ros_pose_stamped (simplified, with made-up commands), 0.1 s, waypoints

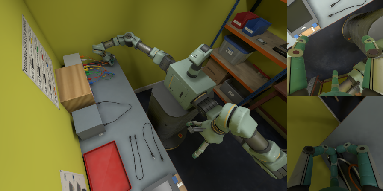R 324 -659 809, -53 -11 -84, 82 17 -54, 6, tips 0 -8 131, 13 5 134, -12 3 132. L 270 334 1126, 0 0 -100, 0 -100 0, 142, tips 0 82 147, 71 -41 147, -71 -41 147. Base. Camera 630 328 1714, -34 -45 -82, -86 49 9
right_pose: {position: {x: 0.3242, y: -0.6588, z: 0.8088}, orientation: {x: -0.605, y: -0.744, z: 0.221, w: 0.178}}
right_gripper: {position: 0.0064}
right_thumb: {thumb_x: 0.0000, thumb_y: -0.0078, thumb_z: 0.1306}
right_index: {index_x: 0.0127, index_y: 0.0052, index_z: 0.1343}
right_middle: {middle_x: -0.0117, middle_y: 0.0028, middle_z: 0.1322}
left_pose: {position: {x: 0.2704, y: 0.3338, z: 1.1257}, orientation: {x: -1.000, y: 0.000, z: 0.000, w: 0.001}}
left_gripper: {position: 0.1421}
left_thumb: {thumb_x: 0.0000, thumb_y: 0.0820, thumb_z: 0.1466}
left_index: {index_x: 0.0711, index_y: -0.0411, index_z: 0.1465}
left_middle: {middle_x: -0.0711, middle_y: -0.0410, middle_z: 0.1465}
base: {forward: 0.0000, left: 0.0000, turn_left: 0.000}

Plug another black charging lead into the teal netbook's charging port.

right_pose: {position: {x: 0.3094, y: -0.6535, z: 0.8089}, orientation: {x: -0.604, y: -0.746, z: 0.219, w: 0.177}}
right_gripper: {position: 0.0000}
right_thumb: {thumb_x: 0.0000, thumb_y: -0.0078, thumb_z: 0.1301}
right_index: {index_x: 0.0057, index_y: 0.0030, index_z: 0.1289}
right_middle: {middle_x: -0.0047, middle_y: 0.0029, middle_z: 0.1291}
left_pose: {position: {x: 0.2695, y: 0.3334, z: 1.1260}, orientation: {x: -1.000, y: 0.000, z: 0.001, w: -0.002}}
base: {forward: 0.0000, left: 0.0000, turn_left: 0.001}
